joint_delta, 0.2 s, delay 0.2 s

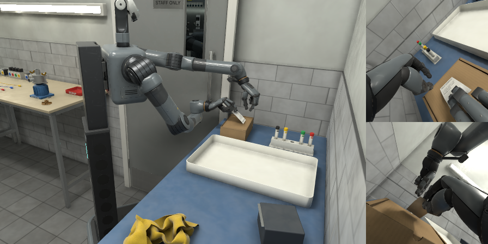R joints 28 13 -53 73 -67 -98 98, 616 -139 130, 61 -64 -46, 33 -33 89, 0, tips 17 41 121, 24 54 124, 6 53 123, -14 43 57. L joints 85 -3 -58 29 84 -55 -21, 686 -179 153, -2 0 -100, -47 88 1, 3, tips 16 -32 124, 25 -60 125, 6 -44 75, -13 -40 66. Torso joints 707. Base. Camera -209 -1314 639, 37 85 -38, 92 -39 2

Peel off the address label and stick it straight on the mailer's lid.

R499500500501499499500500t501505498i500495498m500498498r500500500 L500500500500500500500501t516493499i501484501m500500508r500501504 B500500500
